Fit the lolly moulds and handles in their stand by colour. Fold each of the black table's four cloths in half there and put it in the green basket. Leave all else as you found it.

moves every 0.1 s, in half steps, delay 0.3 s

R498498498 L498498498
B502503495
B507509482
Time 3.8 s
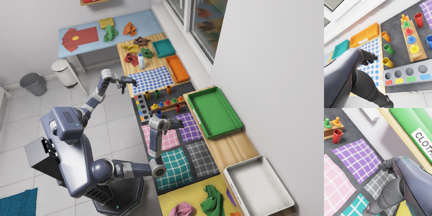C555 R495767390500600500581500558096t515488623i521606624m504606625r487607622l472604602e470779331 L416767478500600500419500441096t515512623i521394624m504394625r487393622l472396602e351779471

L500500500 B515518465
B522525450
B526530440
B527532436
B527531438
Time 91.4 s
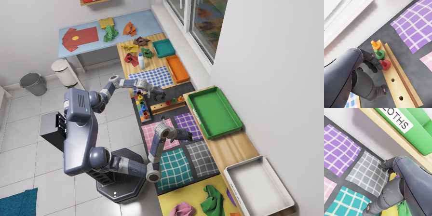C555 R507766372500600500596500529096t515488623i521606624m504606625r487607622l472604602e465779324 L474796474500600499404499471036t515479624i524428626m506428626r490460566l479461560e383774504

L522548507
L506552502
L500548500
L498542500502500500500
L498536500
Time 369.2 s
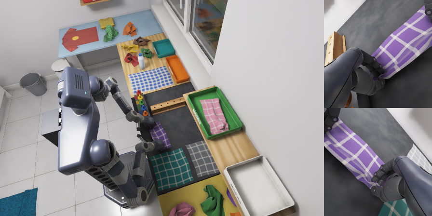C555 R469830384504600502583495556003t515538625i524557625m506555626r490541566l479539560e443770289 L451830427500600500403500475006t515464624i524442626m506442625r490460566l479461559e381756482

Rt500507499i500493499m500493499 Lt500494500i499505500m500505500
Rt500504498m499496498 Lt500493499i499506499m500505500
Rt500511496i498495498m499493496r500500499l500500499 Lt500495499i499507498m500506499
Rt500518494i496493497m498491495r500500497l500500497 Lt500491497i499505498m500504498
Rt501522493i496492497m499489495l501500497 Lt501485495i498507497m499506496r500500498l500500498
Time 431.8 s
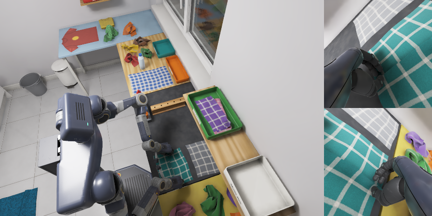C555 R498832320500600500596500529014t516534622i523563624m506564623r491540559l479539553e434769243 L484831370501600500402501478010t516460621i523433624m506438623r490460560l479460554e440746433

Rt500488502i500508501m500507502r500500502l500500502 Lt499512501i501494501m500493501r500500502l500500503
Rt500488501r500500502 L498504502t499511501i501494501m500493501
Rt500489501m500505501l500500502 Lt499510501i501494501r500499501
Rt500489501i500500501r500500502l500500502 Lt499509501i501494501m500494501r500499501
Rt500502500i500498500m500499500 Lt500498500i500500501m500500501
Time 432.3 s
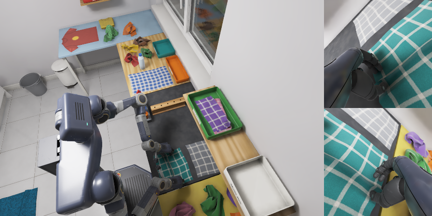C555 R498831320500600500596500529031t515526624i524572625m506571625r490539563l479539557e434769243 L484831370501600500402501478029t515474623i523430625m506430624r490461564l479461558e440746433

Rt501515497i499493498m500493498r500501499l500500499 Lt501485498i499507499m500507499r500499499l500500498
Rt502526493i499488497m500488496r500500497l501500497 Lt502474494i499512498m500512497r500500497
Rt503530491i499487497m500487496 Lt503473492i499513497m500513496l501500497
Rt500492502i501502501m500504502r500500502l500500502 Lt501486495r500500497l501499497
Ri501506502r500500502l500500502 Lt500501501i500507499m500502501r500500497
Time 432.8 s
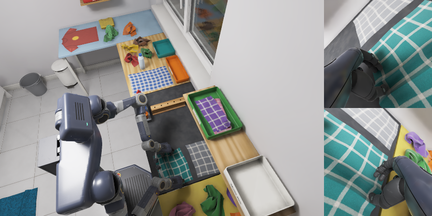C555 R498831320500600501596500529035t515522624i523572625m506571625r490540565l478539559e434769243 L484831370501600500402501478032t515476624i523430625m506428625r490460565l479461559e440746433

Rt498481506i501505503m500506503 Lt499507504i500503500r500500498l500500499
Rt499492502i501504502m500502502r499500501l500500501 Lt499512505i500499501m500496503r500500502l501500501
Rt499494501 Lt498516504i500496501m500494502r500501503l500501503
Ri501503501 Lt498516504i500495501m500493502r500500502l500501503
Rt499495501 Lt499516503i501494501r500500502l500500502
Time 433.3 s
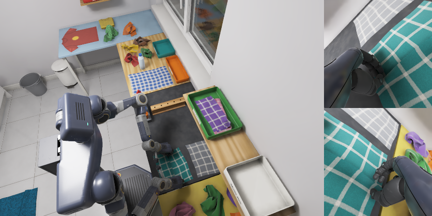C555 R498831320500600501596499529023t515529624i523567625m506568625r491540565l479539559e434769243 L484831371501600500402501478003t517457620i523438624m506439623r490460561l479460555e440746433

Rm500502501 Lt499518504i501493502r500500502l500500502
Lt500518503m500496501
Rt500496501 Lt500517503i501495501r500500502
Rt500503499i500496499m500498499 Lt502500501i500501500m500501500
Rt501515496i499490497m500492497r500501498l501500498 Lt502486497i499507498m500507498r499499498l500499498
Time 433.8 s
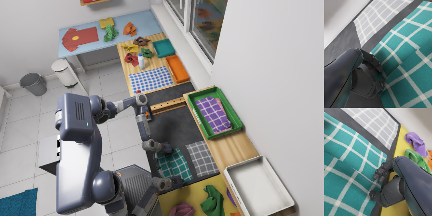C555 R498831320500600501596499529025t515527624i524567626m506567625r490540566l478539560e434769243 L484831371501600500402501478017t514466622i524434625m506434625r491460564l479461559e440746434

Rt502525492i498485496m500488496r500500497 Lt504475492i498513496m500512495r500500497l501500497
Rt503526491i498485496m500488496l501500497 Lt504474490i498515495m499512495l501500497
Rt502514495r500500497 Lt502486495i499512497m500507498r500500497l501500497
R496500498t500503500i499495499m500498500r500500497l501501497 Lt498520507i501494503m500493505r500500502l500500502
Rt500499501i500496499m500500501 Li501492503m501491505l500500502
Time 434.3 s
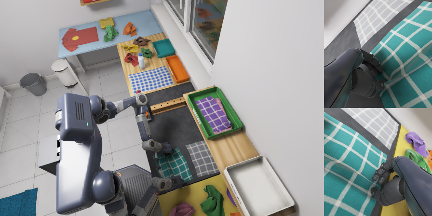C555 R498831320500600501596500529007t516539621i523561624m506560623r490540564l479539558e434770243 L484831371501600500402501478008t516460621i523435625m506438623r490460564l479461558e440746434

Rt499497502i500497500r500500497l500500498 Lt498517506i501496502m500495503r500499503l500500503
Rt499495502m500500501l500500498 Li501496502r500500502
Rt499497502m500499501r500501497l500500498 Lt500502501i501501501m500502501
Rt500504499i499494498m500497499l500501498 L498504500t500493498i500502499m500503499r499500500
Rt500504499i499495499m500497499 Lt502482494i499507498m500508497r500500497l500500498
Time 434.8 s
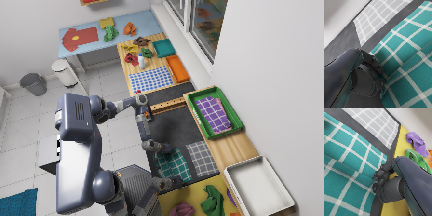C555 R498831320500600500596500529000t516544620i523558624m506557623r490540560l479540555e434769243 L484831370501600500402501478011t515465623i523439625m506438624r490460565l479461559e439746434

Rt500501500i500496499m500499500r500501499l500501499 Lt503475490i498510496m499511495
Rt500498501i500498500r500501499l500501499 Lt502482492r500500497l501500497
Rt500501500i500497499r500502500l501500500 Lt500493498i499507498m500503499r500500497l501499497
Rt501510497i499493498m499495498r500501501l501500501 Lt498514506i501496501m501496503r500500503l500500503
Rt502518493i498489496m499491496r500501500 Lt499506503i500502500m501499502r500499503l500500503
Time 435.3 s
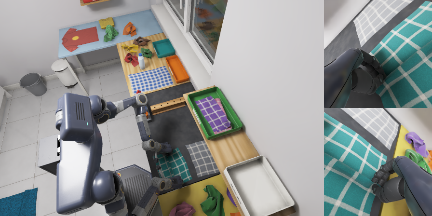C555 R498831320500600501596500529000t516542622i523556625m506556624r490541557l478541552e434769243 L484831371501600500402501478000t517452619i523442624m506445622r490460564l479461558e440746433

Rt502516493l500501500 Lt498512504i501501501m500497502r500500504
Rt502517492i497488496m500491496 Lt500499500i500501500m499500500r500500501
Rt502520491i497487495m499490495r500501499l500500499 Lt501488496i499506498m500505498r500500498l500500498
Rt502520490l500500499 Lt503477490i498510496m500510495r500500497
Rt502521490i497486494m499489495 Lt503479490i498511496m500510495l500500497
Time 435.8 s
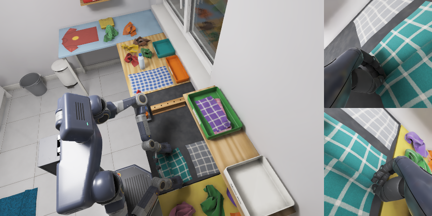C555 R498831320500600500596499529000t516543622i524555625m506555624r490542557l479541552e434769243 L484831371501600500402501478000t516458623i523442625m506445624r490460565l479460559e439746434

Rr499500499 Lt502483491i498511495m499509495r500500497
Lt498508504i500498501m500500502r499500503l500501503
Lt498507504m500501502
Lt498505504i500498501m500501502l500500503
Lt499500502m500504501
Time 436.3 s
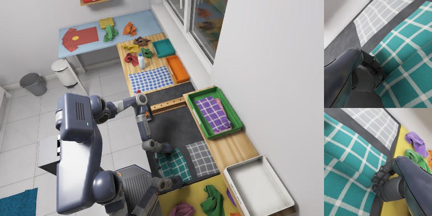C555 R498831320500600501596499529000t515543622i523555625m505553624r490543556l478542551e434769243 L484831371501600500402501478000t517450620i523443625m506448623r491460563l479460556e439746434

hold
Lt499498500i500501500m500501500
R498502498 Lt500487495i499509498m499507496r500499498l501500499
Lt501476489i498514495m499512493r500500497l501500497
Lt502472486i498515494m499514492
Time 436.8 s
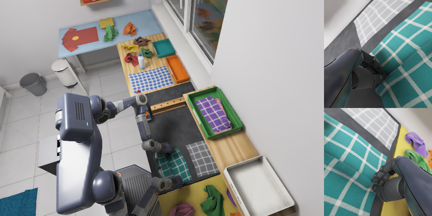C555 R498831320500600501596499529000t515543622i523555625m505553624r489543556l478542551e434769243 L484831371501600500402501478000t516454625i523441625m506449626r490460566l478461560e440746434

Lr500500497l501500497
Lm499511494r500500497l501500498
Ll501500498
Lr500500497l500500498
Ll500500498
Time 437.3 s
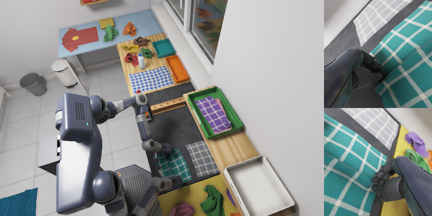C555 R498831320500600501596500529000t515543622i523554625m505553624r489543556l478542551e434769243 L484831371501600500402501478000t516448623i525446624m505454623r490460563l479461557e439746434

Lr500499497l500500498
Ll500499498
Li496511496r500499498
Lr500499498l500499499
Lr500499499l500499499
Lr500499499l500499499
Li497512495r500498499l500499499
hold
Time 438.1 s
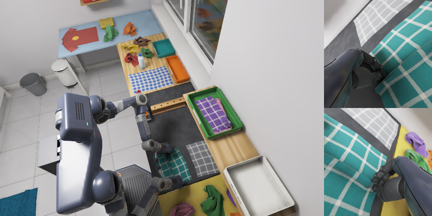C555 R498831320500600501596500529000t515543622i523555625m505553624r489543556l478542551e434769243 L484831371501600500402501478000t516447623i524446625m505456623r490459557l478459552e439746434

hold
Li496512495
hold
hold
hold
Lm500505497
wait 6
R502498502 L498492500t503479489
R504494504t502515493i498490496m500493496r500499501l500499501 L498480500t503485493i498510496m500502499r500501502l500501501
R508490506498500500500t501502499i500499499m501501500r500498504l501499504 L500472500t501504500i499502499m501491503r500502506l501502505
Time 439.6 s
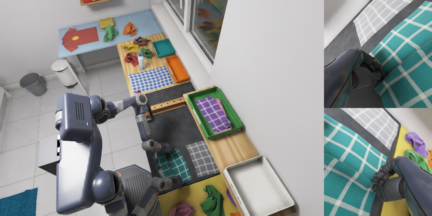C555 R498831320500600501596500529000t515543622i523555625m505553624r489543556l478542551e434769243 L484831370501600500402501478000t515446622i524446625m505459621r490457556l478458551e439746434

R508490506498500502500t500492502i501505500m501506501r501498508l501498507 L498472500500500502500t500512502i499502500m501489504r500502505
R510492506498500504500t499484502i501513500m501514501r500499505l501499504 L496480500498500504500t500522502i500493500m501480504r500501507l501502507
R510496504498500506500t499488502i501507500m500508501 L496492500498500506500t499514503i499500500m501487505e508488502
R508500504498500506500t499488501i500510500m500514501r500500502l500500502 L496506498t498519502i499493500m501482504r500500504e508494498
Rt500494500i500505500m500511501l500500502 L496516498500500502500t499518500i499486500m500484501
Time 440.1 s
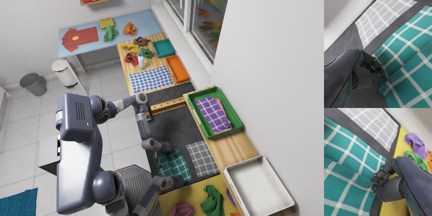C555 R500830321499600499596501529002t516540623i523557625m506556624r490541562l479540556e436771245 L484826370499600500402499478000t517449622i525443626m505456620r490459561l479460555e440744435

R500502500t500496500i500504500m500506500 L496520500500500502500i500486500
Rm500499500r500500502l500500501 L498520500t500510500m500491500
R498500500 L498512500
L498504500
Rl501499501
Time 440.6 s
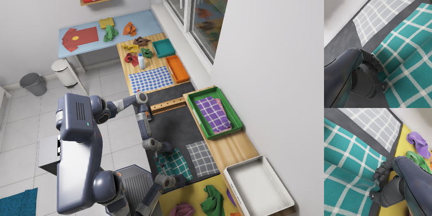C555 R502830321495600498596505529029t515525624i524569625m506571625r490541564l478540558e438771247 L483828370496600499403496478030t515476624i524430625m506430625r490459566l479461559e440744435

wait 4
L500500500
hold
hold
hold
R500498502500498500500
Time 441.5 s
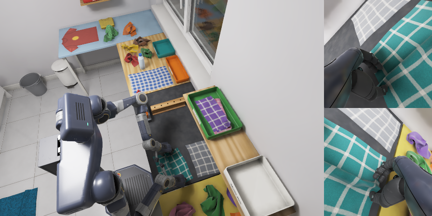C555 R502830321495600498596505529029t515525624i524569625m506569625r490541566l479539560e438771247 L483830370496600499403496478037t515480624i524427626m506427625r490459566l479461559e440745434

R502500504500496500500t500499500i500501500m500501500 L498500500
R504500504500494500500 L500500500
R502500502500494500500i500502500m500502500
R502500502500496500500t500499500m500501500 L500500500
R502500504500496500500 L498502500
R500502504 L498504500
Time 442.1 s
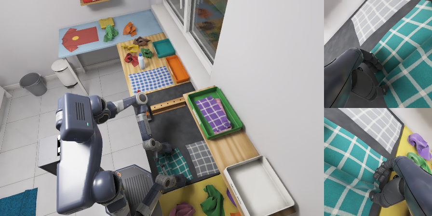C555 R502830322495600498595505532030t515524624i524569625m506569625r490541566l479539560e439771246 L483830370496600499403496478037t515480624i524427626m506427625r490459566l479461559e440745434

R498506500 L498504500
R498506500 L498504500m500499500
hold
L498504500500500500500i500499500
Rm500501501
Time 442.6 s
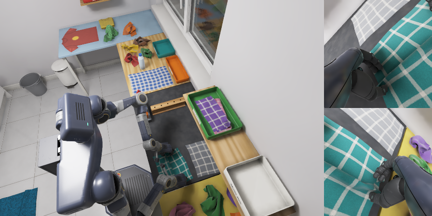C555 R503831322495600498594505534032t514524624i524571625m506570625r490541566l479539560e440771247 L484831370496600499403496478037t515480624i524427625m506427625r490459566l479461559e440745434

hold
Rt501501500 Lt500498500i500501500
R496502498t501507499i499498500m500498500r500500499l500500499 L496504500t501490498i500504499m500504499r500500499l500499499
R494502498t500502500i500497500m500498501r500499500 L494504500t501482496i499508498m500508498r500500497l501500498
Rt500504499i500498500m500498500 L492504500t501478494i499511498m500510497l501500497
R494502498t501511497i500495499m500494498r500500498l500501498 L492502498500500502500i499510498m500508498r500500497l501500497
R492502498t502519494i499491498m500490497r500500497l501500497 L492500498t501490498i499509499m500506499r500500497
R494502498500500502500t502518495l501500497 L492500498500500502500i499507499m500504499l500500498
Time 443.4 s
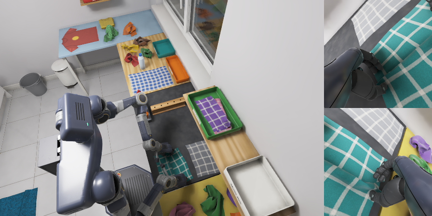C555 R503831323496600498594505534026t515527624i523569625m506569625r490540566l479539559e440771247 L484831370497600499402497478027t516472623i524429625m506431624r490459565l479461558e440746434

R496500498i499494498m500493498r500500497l501500498 L492500500t500496499i500506499m500504499r500500497l500500498
R496498498t500506498i499495499m500496499r500500497l500500498 L492500498t500496499i500506499m500505499l500500498
R494500498t500506498m500496499l500500498 L494502498498500502500t500497499m500504500r499500497l500499498
R494500498498500502500i500495499r500500497l500500498 L494502498t500497499m500504500l500499498
Rt501506498i500495499m499495499l500501498 L492502500t500495499i499506499m500504500r500499498
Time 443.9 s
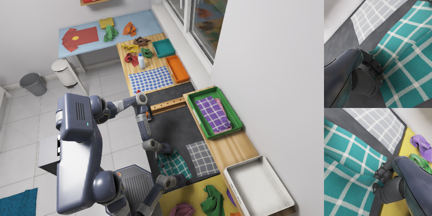C555 R502831322495600498594506534001t517544619i523561623m506559622r490540563l479539556e440771246 L482831370496600499403495478001t516456619i523440623m506439622r491459560l479461555e440746434

R496500498t501507498i500494499r500501497l500501498 L492504498l500499499
Ri499494499m500494499l500501498 L492504498500500502500t501493498i499507498m499505499l500499499
R494500498t501508497 L490504498t501492497i499508497m499506498r499499499
Rt501509497i499493498m500494498r499501499l500501499 Ll500499499
R494502498m499494498 L492506498m500506498r499499499
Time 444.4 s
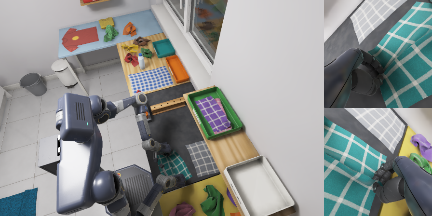C555 R501831322494600497594507534000t516545620i523558624m506558623r490540558l479540553e440770246 L481831370495600498403495478000t516455620i523441624m506442623r490459557l478460552e439746434

Rt501510497r500501499l500501499 Lr500499499
R496502498t501510496i499492497m500493497r500501499 L490504498t501492497
R494502498 L490506496
Rt501510496m500493497r500502499 L492506496
R496502496 L492504496i499509498
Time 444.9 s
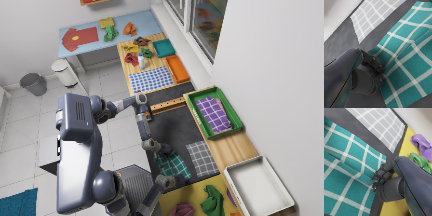C555 R501831322494600497594506534000t517546621i524558624m506557624r490541557l478541551e439770245 L481831370495600498403494478000t517455620i523441624m506443623r490458556l478458551e439746434

R496502496 Le504498498
Ri498491497 L492506498t500491497i499509497m500506498
L492506496i499510497m500506498
Lm500507498
Rt500511495 Lt500490496
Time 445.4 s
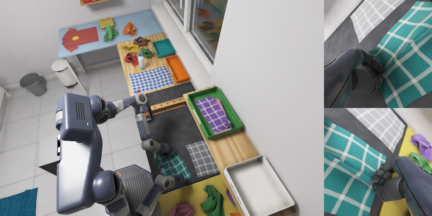C555 R500831321494600498594507534000t517546621i524558624m506557624r490543556l478542551e439770245 L480831370495600499403494478000t517455620i523442625m506443623r490457556l478458551e439746434

Rm499492497 Lt500489496
Lm499508497
Li498511496
hold
hold
Lt500488495
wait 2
R500500502500498500500
R504498504502498498500
R506496504502498496500t500507498i499493498m500495498r500499502l500499501
R506494504t499496501i500499500m501501500r499499504l501498505
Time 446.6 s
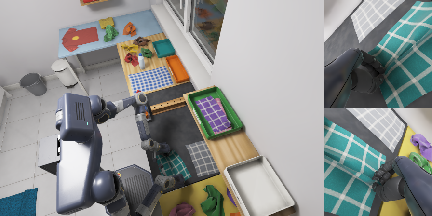C555 R500831321494600498594507535000t517545621i524558625m505556624r490543556l478542551e439770245 L480830370495600499403495478000t517455621i524442625m506444624r490457556l478458551e439746434

R506494506500498498500t499487503i500504501m501507501r500498508
R504496506500496500500t498487503m501505501r500499505l501499507
R504500504500494502500t499485502i500508500m500509501
R504500504t500494501i500503500m500503500r500500502
R502500504498496502500t500493500i500506500m500507500l500500502 L494506496
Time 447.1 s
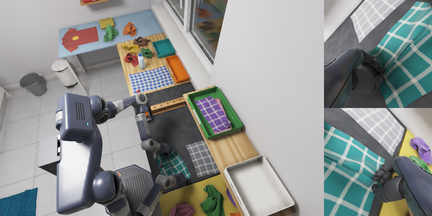C555 R502830323496600498593505537006t516538623i524559625m506559625r490541561l479540555e440770246 L480830370495600499403495478000t517455621i524442625m506444624r490457556l478458551e439746434

R502500504498494502500m500504500r500500502
R502500500
Rr500499501
Rr500499501
hold
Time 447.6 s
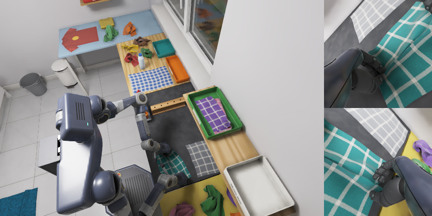C555 R503830324494600497591507541026t515526624i524567625m506568625r490541565l479539560e443770246 L480830370495600499403494478000t517455621i524442625m506444624r490457556l478458551e439745434

hold
hold
R498500500
R500502500
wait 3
R498500500
R498502500500500502500
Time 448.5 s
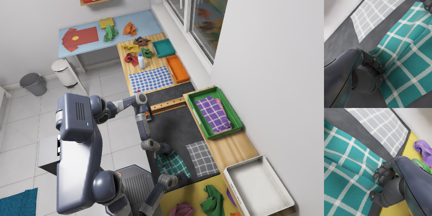C555 R503830324494600497591507541027t515525624i524568625m506568625r490540566l479539560e443770246 L480830370495600499403494478000t517455621i524442625m506444624r490457556l478458551e439745434

R496504498
R496504498498500502500
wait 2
R494504496
R490504494m500501501
R488504495
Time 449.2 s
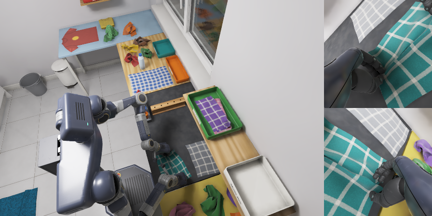C555 R503831324493600496591508541028t515525624i524568625m506568625r490540566l479539560e444770246 L480830370495600499403495478000t517455621i524442625m506444624r490457556l478458551e439745434

R486504495
R486506493
R488506493m500498500
R486506493m500497500
R486506493m500496500
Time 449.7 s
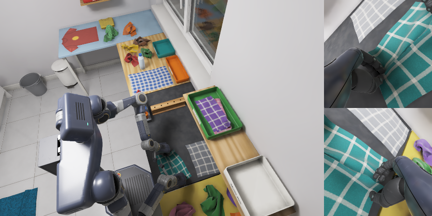C555 R502830323493600497591508541029t515525624i524568625m506570625r490540566l479539560e443769245 L480830370495600499403494478000t517455621i524442625m506444624r490457556l478458551e439745434

R486506493m500495500
R486506493m500494500
Rm500493499
Rm500493499
Rm500493499
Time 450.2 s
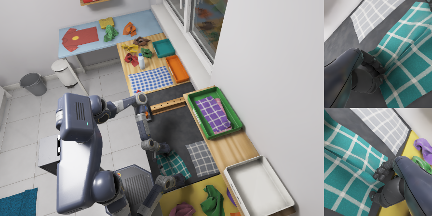C555 R499830322494600497591507541030t515525624i524568625m506572626r490540566l479539560e441769244 L480830370495600499403494478000t517455621i524442625m506444624r490457556l478458551e439745434

hold
hold
R496504498500502500500
R496504498502502498500m500498499
R496504498502502496500m499499500
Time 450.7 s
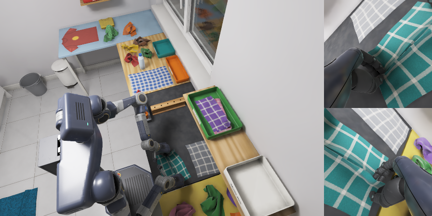C555 R499831322493600497591508541027t515525624i524568625m507567625r490540566l479539560e441768243 L480830370495600499403494478000t517455621i524442625m506444624r490457556l478458551e439745434

R496504500502502496500m499500500
R496504500502502496500
R496502500502502496500m500502500
R498502500502502496500
R498502500502502496500m500503501
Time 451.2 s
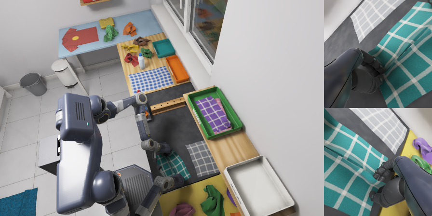C555 R499831322496600498592504540026t515525624i523568625m506565625r490540566l479539560e439769243 L480830370495600499403495478000t517455621i524442625m506444624r490457556l478458551e439745434

R498502500502502496500i501501500
R498502500502502496500m501503501
Ri500501500m501503501
Rm501503501
Rt501501500m500503501
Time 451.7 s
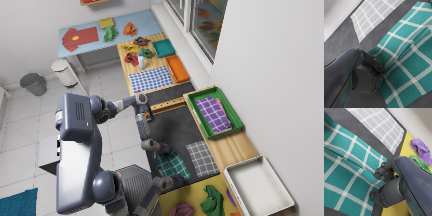C555 R499831322500600500592500538027t514525624i524568625m506566625r490540566l479539560e436769243 L480830370495600499403495478000t517455621i524442625m506444624r490457556l478458551e439745434

Rt502501500
Rt502498500i500502500m500506501
R498502500
R496502498t502495500i500504500m500509501
R494502498t502494500m500509501
R494502498500502500500t501493501i500504500m500510501
R494502496t500492501i500503500m500509501
R492502496t500491500i500504500m500510500
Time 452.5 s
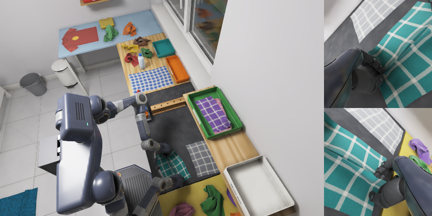C555 R498831322501600500593499538033t516523624i524572625m506571625r490540566l479539560e436769243 L480830370495600499403494478000t517455621i524442625m506444624r490457556l478458551e439745434

Rt500491500i500503500m500508500
R494504496t500491500i500504500m500508500e508494494
R492502496500502500500t499491500i500504500m500506501e508494494
R492502498
R494502498500500502500t499492500
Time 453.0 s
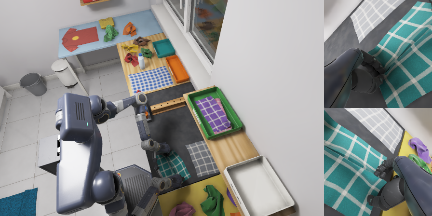C555 R497831321501600500593499537050t516515624i524577625m506582625r490540566l479539560e435769242 L480830370495600499403494478000t517455621i524442625m506444624r490457556l478458551e439745434

R496502498498500504500t499496500m500501500
R498500498t500508500i500497500m500498500l500500499
R498500500498500504500t501519498i499492499m500492499r500500497l500500497
R498500500498500504500t502527496i499489498m500488498l501500497
R498500500498500504500t499500500i500499500m500499500r500500501l500500501
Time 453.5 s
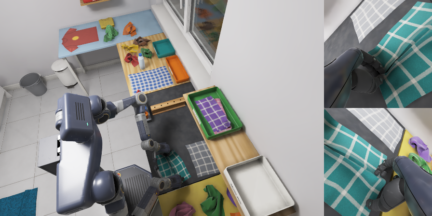C555 R496831321500600500593500536061t515507624i524580625m506586625r490540566l479539560e436768241 L480830370495600499403494478000t517455621i524442625m506444624r490457556l478458551e439746434

R498498498498500504500t499488501i501508501m500501501r500500502l500500502
Rt499484502m500504502
R500498500500500502500m500503501r500500501
Rm500503501
hold
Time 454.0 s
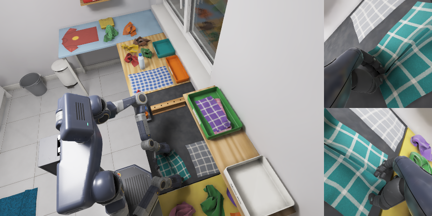C555 R496831321497600498593504536047t515517624i524578625m506580625r490540565l478539559e437768242 L480830370495600499403494478000t517455621i524442625m506444624r490457556l478458551e439746434

Rm500503501
Rt500505500i500496500m500498501
R502500502t500507500i500497500m500498500
R508500504498500502500t500504500i500497500m500497500
R510500504498500504500t500504500i500495500m500494500
R508498504t500508500i500491500m500492500
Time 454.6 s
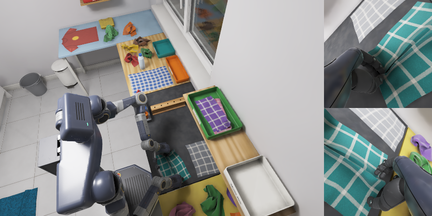C555 R496830321496600499593504536050t515514624i524579625m506579626r490540566l478539560e438768242 L480830370495600499403494478000t517455621i524442625m506444624r490457556l478458551e439745434

R508498504498500502500t500502500i500499500m500499500
R508500504498500502500t500509499i499496499m500497499r500500498l501500498
R508500506500500502500t500504500i500494500m500495500r499500500l501500500
R506500504t500508500i500493500m500496500
Rt500502500m500496500r500500501l500500501
